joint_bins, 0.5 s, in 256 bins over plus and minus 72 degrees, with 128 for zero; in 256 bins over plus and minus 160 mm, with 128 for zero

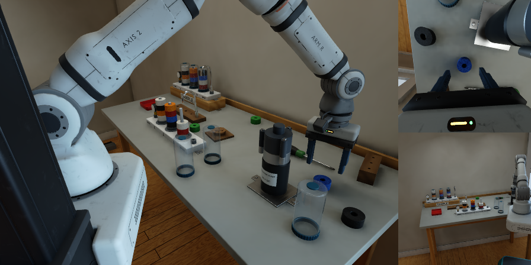R joints 83 50 86 0 45 -39, 132 -609 77, 0 1 -100, 70 71 1, 69. Torso joints 537. Base. Camera -412 -259 465, 90 -3 -44, -6 -100 -6

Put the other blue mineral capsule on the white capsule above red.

128 132 128 128 124 128 161 128 128 128 128
